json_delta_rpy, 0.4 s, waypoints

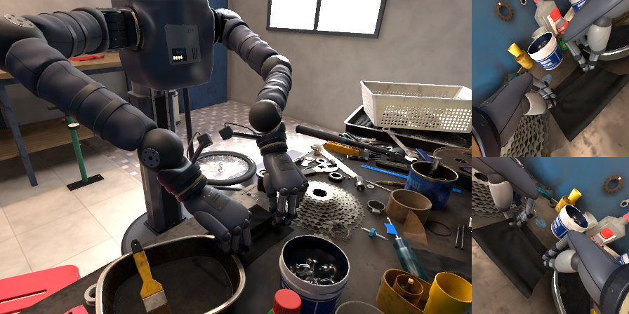R 646 -295 822, 6 11 -99, 95 31 9, 0, tips 14 40 126, 24 48 125, 6 52 127, -10 43 56, -22 42 51. L 648 -170 823, 6 -11 -99, -94 34 -9, 0, tips 15 -47 124, 24 -58 125, 7 -58 125, -10 -43 56, -22 -42 51. Camera 922 -581 1211, -62 64 -45, 71 70 2

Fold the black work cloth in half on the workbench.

{"right": {"position": {"x": 1.9, "y": -0.8, "z": 0.8}, "rotation": {"roll": 0.2, "pitch": 0.1, "yaw": -0.1}, "thumb": {"thumb_x": 2.4, "thumb_y": 15.6, "thumb_z": -4.9}, "index": {"index_x": -1.4, "index_y": -4.2, "index_z": -1.1}, "middle": {"middle_x": -0.6, "middle_y": -8.7, "middle_z": -4.6}, "ring": {"ring_x": 0.0, "ring_y": -0.4, "ring_z": 1.0}, "little": {"little_x": 0.7, "little_y": -0.8, "little_z": -0.2}}, "left": {"position": {"x": 2.4, "y": 0.4, "z": -0.3}, "rotation": {"roll": 0.0, "pitch": -0.2, "yaw": 0.2}, "thumb": {"thumb_x": 0.5, "thumb_y": -8.0, "thumb_z": -2.8}, "index": {"index_x": -0.9, "index_y": 4.9, "index_z": -1.1}, "middle": {"middle_x": -0.4, "middle_y": 5.3, "middle_z": -2.2}, "ring": {"ring_x": -0.1, "ring_y": -0.2, "ring_z": 0.9}, "little": {"little_x": 0.7, "little_y": 0.9, "little_z": 1.0}}}
